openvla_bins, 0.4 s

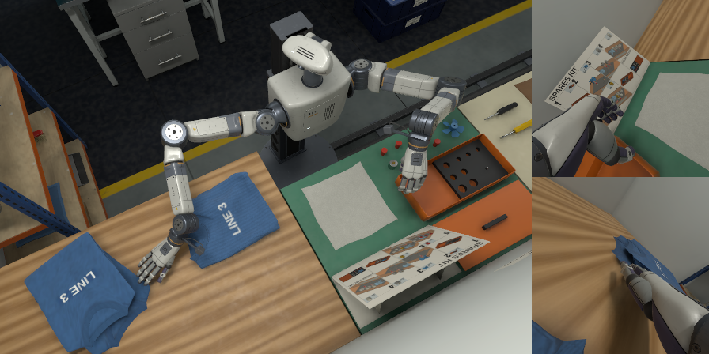R -371 337 1431, -16 57 81, -70 51 -50, 30, tips 56 104 74, 27 143 97, 4 153 102, -18 145 98, -40 122 85. L 467 6 1315, 4 43 90, 13 -90 42, 60, tips 15 -9 124, 21 -84 126, 4 -84 125, -12 -84 122, -27 -87 110. Base. Camera 2201, -4 -42 -91

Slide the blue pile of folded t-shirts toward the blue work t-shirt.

145 121 128 131 131 125 38 128 128 128 128 128 128 128 128 128 128 128 128 128 128 128 128 128 128 128 128 128 159 128 128 128 128 128 128 128 128 128 128 128 128 128 128 128 128 128 128
